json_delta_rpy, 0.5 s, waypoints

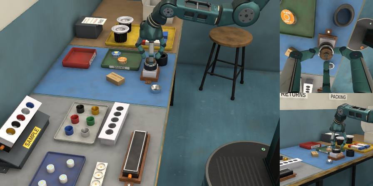R 556 -75 88, 0 0 -100, -87 49 0, 46, tips 0 -31 153, 28 16 152, -27 16 153. Base. Camera 574 1070 736, 2 -81 -59, -100 -2 0

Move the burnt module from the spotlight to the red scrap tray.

{"arm": {"position": {"x": 0.1, "y": 0.0, "z": -4.1}, "rotation": {"roll": -0.1, "pitch": -0.3, "yaw": 0.0}, "grip": 0.15, "thumb": {"thumb_x": 0.0, "thumb_y": 6.7, "thumb_z": -0.7}, "index": {"index_x": -4.5, "index_y": -3.0, "index_z": 0.0}, "middle": {"middle_x": 5.4, "middle_y": -2.9, "middle_z": -0.9}}}
